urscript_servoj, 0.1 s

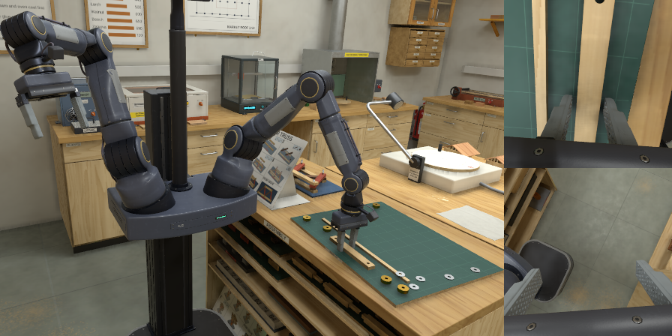R joints 25 -25 -7 95 2 89 -66, 256 -390 440, 35 20 -91, 50 -86 0, 110. L joints 8 42 -26 101 -1 31 -31, 431 384 23, 0 -1 -100, -9 -100 1, 36. Torso joints 588. Base. Camera 1236 -487 675, -80 50 -33, 51 86 4
servoj([0.4413, -0.4391, -0.1263, 1.6531, 0.0327, 1.5522, -1.1529]) # right
rq_move(0) # right
servoj([0.1400, 0.7341, -0.4530, 1.7575, -0.0162, 0.5444, -0.5440]) # left
rq_move(171) # left
set_torso([0.588])
set_base([0.000, 0.000, 0.0000])

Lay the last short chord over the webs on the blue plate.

servoj([0.1394, 0.7331, -0.4536, 1.7585, -0.0168, 0.5455, -0.5436]) # left
rq_move(224) # left
